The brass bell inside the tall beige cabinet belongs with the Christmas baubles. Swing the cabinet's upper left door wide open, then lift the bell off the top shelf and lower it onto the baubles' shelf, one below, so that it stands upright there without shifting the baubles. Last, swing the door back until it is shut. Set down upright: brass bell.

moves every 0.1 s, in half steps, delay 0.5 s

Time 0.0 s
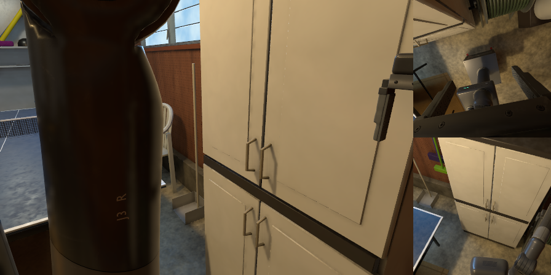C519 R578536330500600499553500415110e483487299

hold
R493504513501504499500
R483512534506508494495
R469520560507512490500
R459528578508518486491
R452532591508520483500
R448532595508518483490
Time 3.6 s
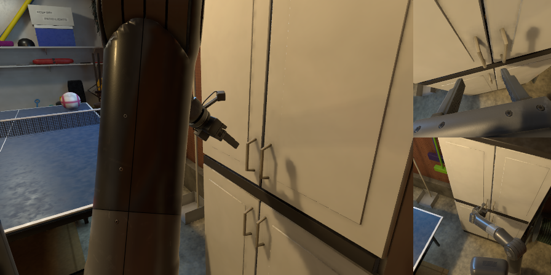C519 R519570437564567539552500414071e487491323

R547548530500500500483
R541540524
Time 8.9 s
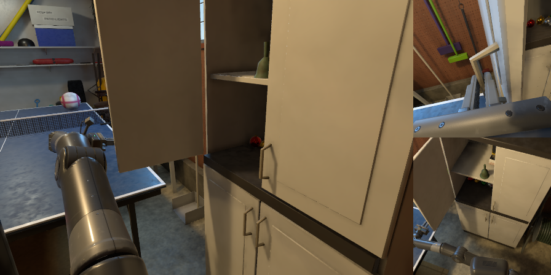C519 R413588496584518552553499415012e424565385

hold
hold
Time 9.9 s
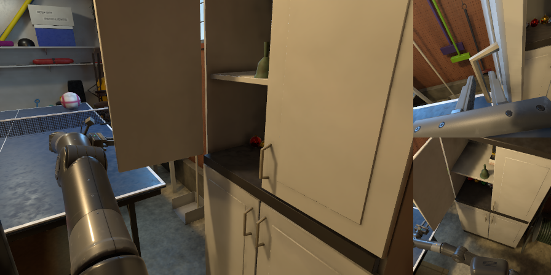C519 R413588496583518554554500416027e424565385

R469430429497500503515
R494420429496498504500
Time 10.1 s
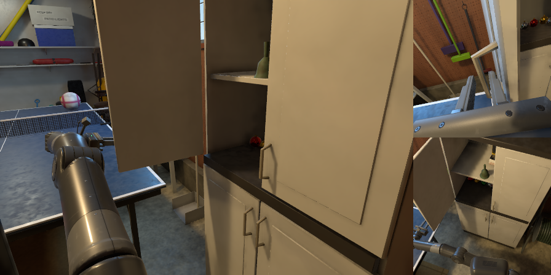C519 R409587494582518554555500416027e423565384

R518416433496498507505
R535416439493498510500
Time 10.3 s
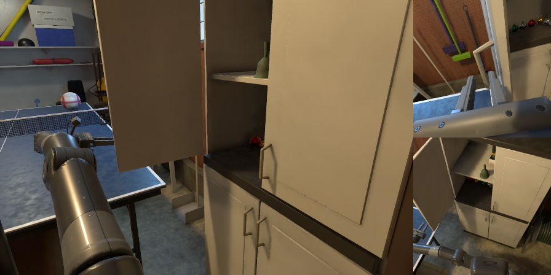C519 R402585489582518554555500416027e419565382

R548418446492498511510
R556420449492496511500
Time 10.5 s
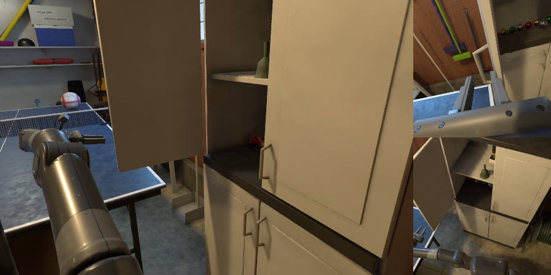C519 R396580482582518554555500416037e417560379

R563424453492496511511
R566426456492496511500e579416452
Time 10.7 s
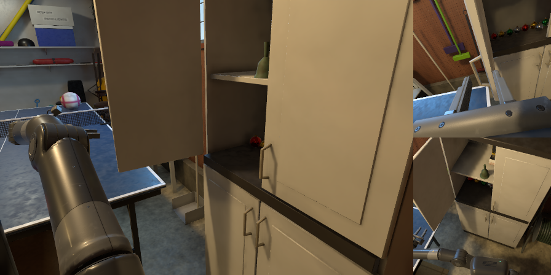C519 R396571474581520554556500417046e420549375

R569426459492496511512
R571426460490496513500
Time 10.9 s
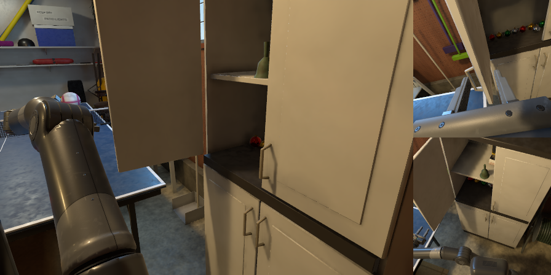C519 R400563469580525555556500417051e426536371

R569426462490496516514
R571428463490496516500
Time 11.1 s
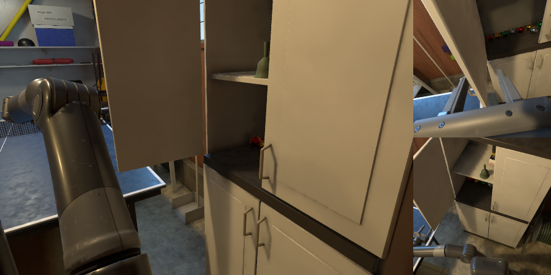C519 R406555464578529555558500418061e434525367

R571428463487494516513
R571428463487494516500
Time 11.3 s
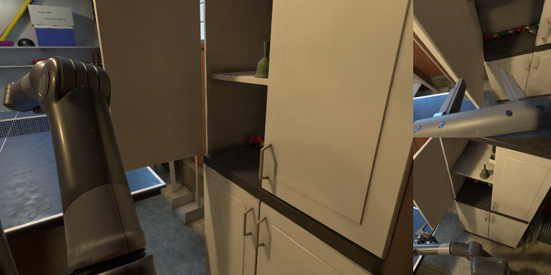C519 R413547459576534556559500419071e442516361

R571428463486494517508
R569430464486494517500
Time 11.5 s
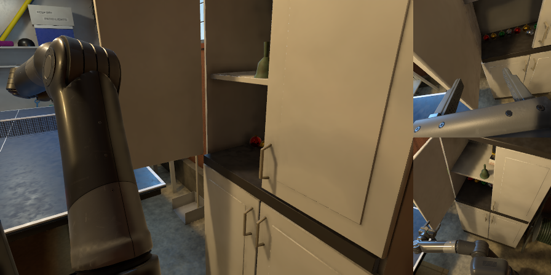C519 R422538454573541555561500421086e453505352

R572428464485494518504
R569428464485492518500
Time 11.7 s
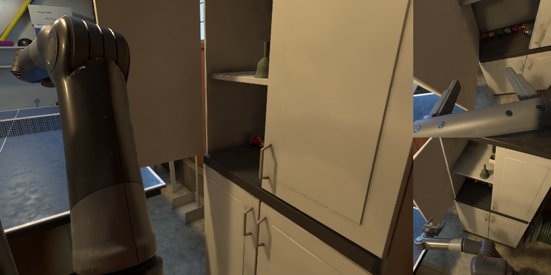C519 R428532451570545555562500421094e456502349

R569430464485492516500
R565434466486494514500
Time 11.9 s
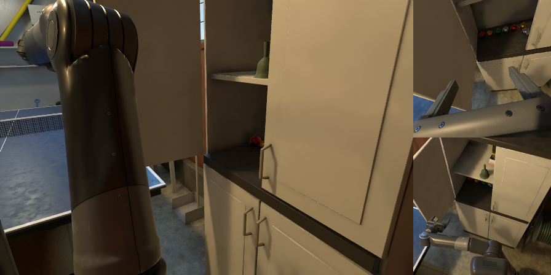C519 R435525448566552554564500423104e461498341

R556446471487496513500
R541458479490496510500
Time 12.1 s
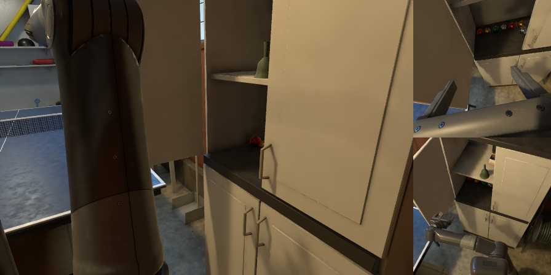C519 R442518444561559553565500424110e466494334

R524476487494498506500
R511488494
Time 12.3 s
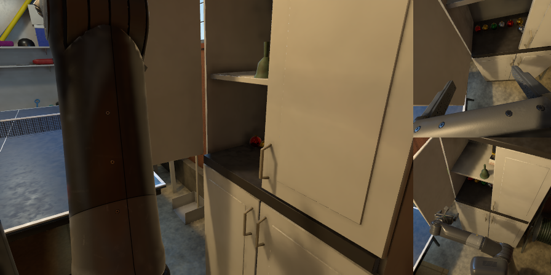C519 R450510440556566551568500426110e469492328

hold
hold
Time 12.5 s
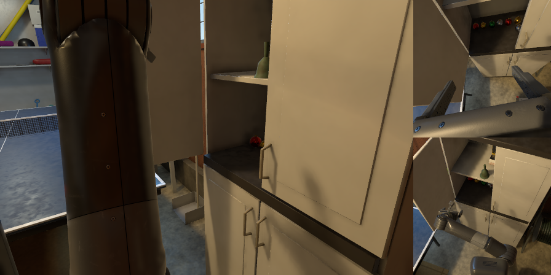C519 R456504437551571549569500428110e471490323

hold
R521500510503500497495
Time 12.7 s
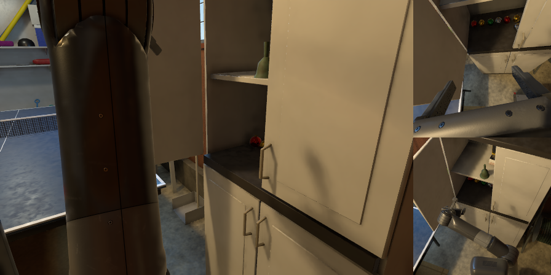C519 R460500435548574547570500429110e472490321

R547500518504502496485
R575498529507504493500
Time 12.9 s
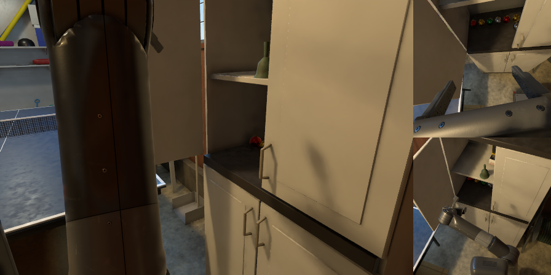C519 R461499434548574547570500429110e473489321

R588496536510506490478
R601496541513506487500
R605496542511506486485
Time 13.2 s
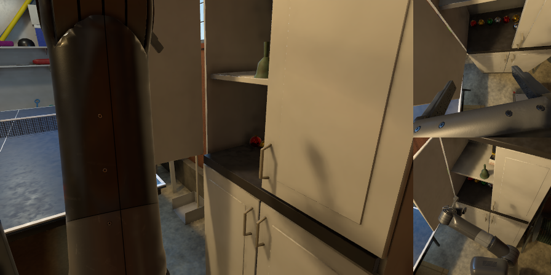C519 R461499435548574547570500428110e473489321

R606496541510506487500
R606496543511506489488
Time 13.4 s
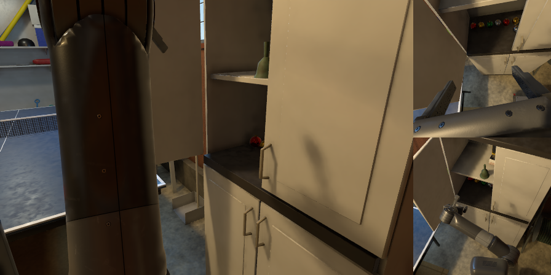C519 R465499436549573548570500428107e473489320

R605494542513506487500
R605496542511506486488
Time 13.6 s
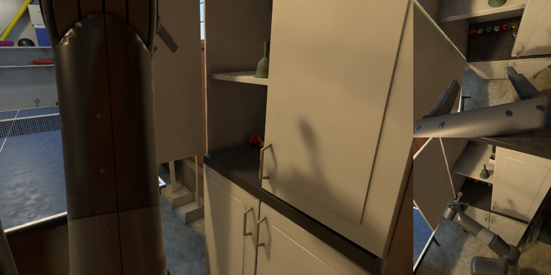C519 R474499440553570549568500427089e475489320

R606496541511506486500
R603496541511506486489
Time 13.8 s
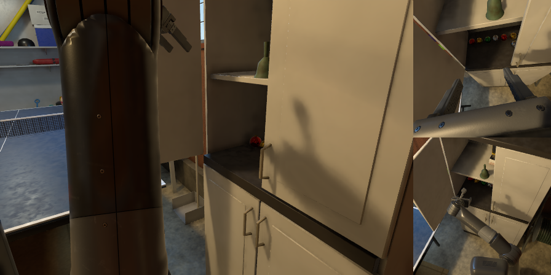C519 R485499444557565551567500425076e476489321

R601494538510506487500
R591496536510506487496
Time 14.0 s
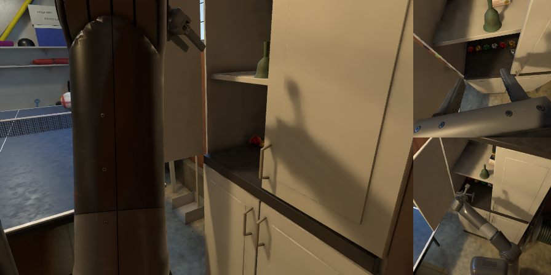C519 R496499449560561551565500424065e478490323

R572496527508504491500
R547498518506502494500
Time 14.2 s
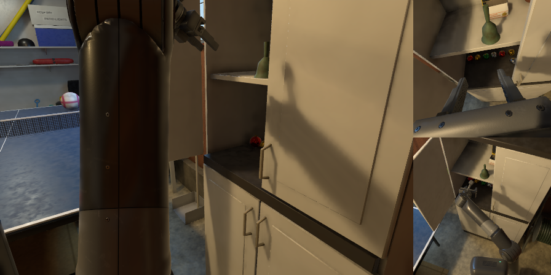C519 R507498453564556552563500423055e480491325

R524498510503502497500
hold
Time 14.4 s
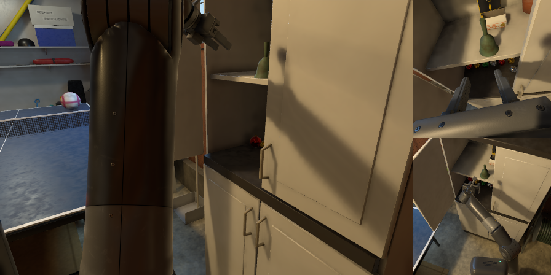C519 R518498457568550553561500421044e482492328

hold
hold
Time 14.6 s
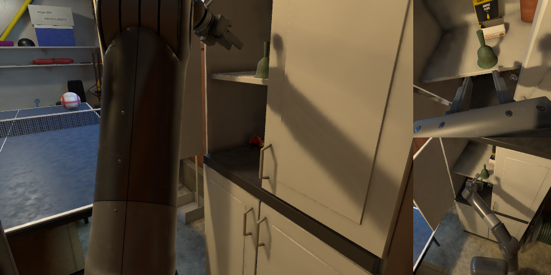C519 R527497461571546553560500420040e484493331

hold
R517502511
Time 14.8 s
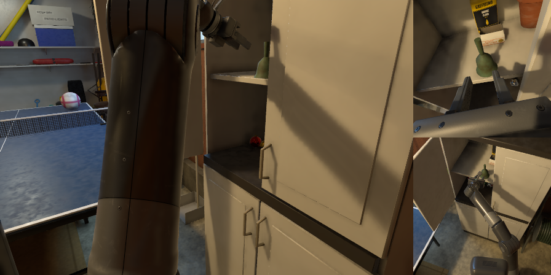C519 R533497463573543553559500419040e486494333

R537506525500500500497
R557514539
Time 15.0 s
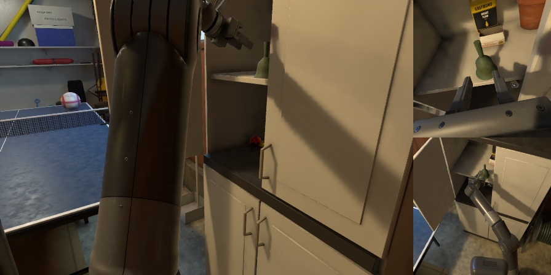C519 R534497464573543553559500419040e486494334

R564512544e536528549
R565512545e537530551
R558506541501500499497e531530548
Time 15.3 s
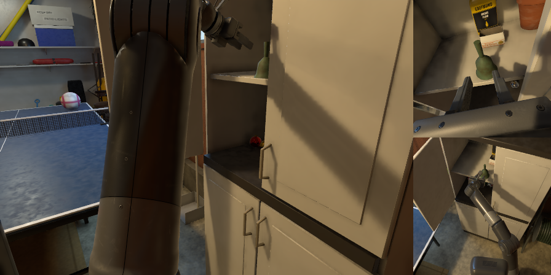C519 R534497463573543553559500419040e486494334

R547502535
R541500530
